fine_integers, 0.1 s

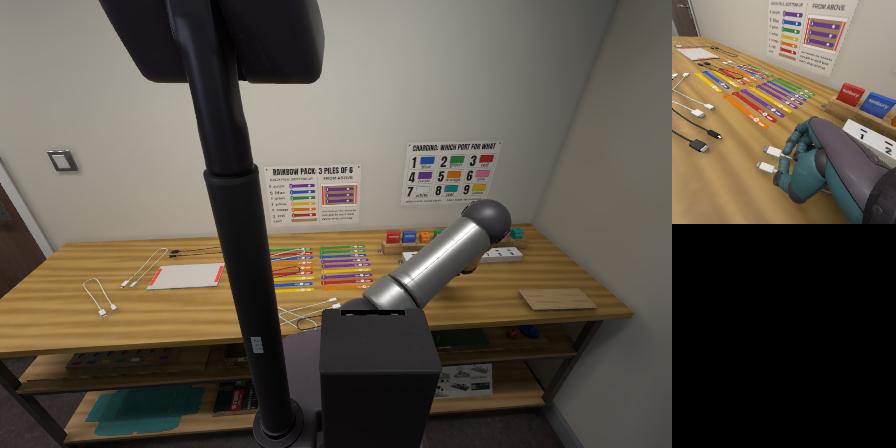R 493 -200 44, -16 48 -86, 88 46 9, 0, tips 18 38 103, 19 58 104, 7 44 72, -10 40 65, -22 39 58. Base. Camera -348 49 823, 85 0 -52, 0 -100 0
49284,-20000,4432,-13776,-23240,-4787,0,1820,3769,10334,1886,5758,10443,652,4361,7216,-988,4022,6455,-2163,3930,5800,0,0,0

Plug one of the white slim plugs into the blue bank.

48273,-18241,867,-13803,-23411,-5429,227,1720,3069,10634,1786,6258,10743,652,4361,7416,-988,4022,6655,-2163,3930,5900,0,12,0
